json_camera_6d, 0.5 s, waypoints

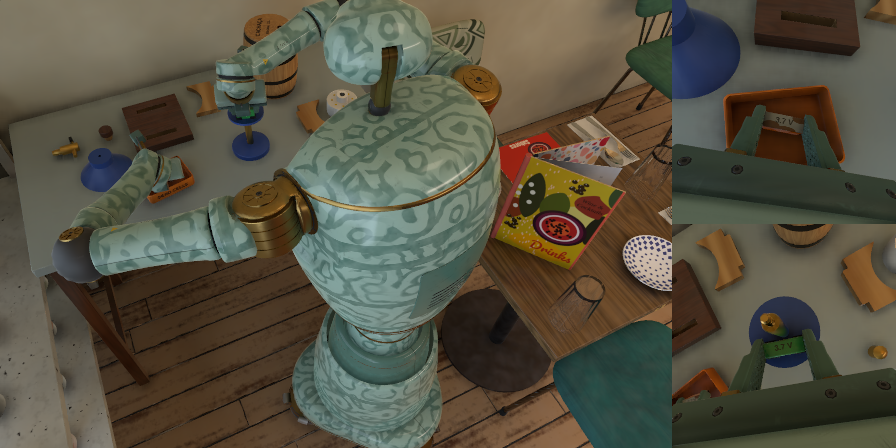R -222 -280 1291, -8 11 99, 99 -12 10, 43. L -432 -124 1322, -20 -6 98, 96 -22 18, 43. Base. Camera 1850, 2 -59 -81
{"right": {"position": [-0.222, -0.280, 1.291], "rotation": [-0.125, -0.987, 0.102, 0.989, -0.116, 0.097], "gripper": 0.043}, "left": {"position": [-0.432, -0.124, 1.322], "rotation": [-0.207, -0.974, -0.097, 0.958, -0.221, 0.183], "gripper": 0.043}, "base": [0.000, 0.000, 0.000]}

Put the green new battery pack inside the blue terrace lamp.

{"right": {"position": [-0.223, -0.280, 1.291], "rotation": [-0.126, -0.987, 0.103, 0.989, -0.116, 0.097], "gripper": 0.066}, "left": {"position": [-0.432, -0.123, 1.324], "rotation": [-0.207, -0.974, -0.097, 0.958, -0.222, 0.182], "gripper": 0.060}, "base": [0.000, 0.000, 0.000]}
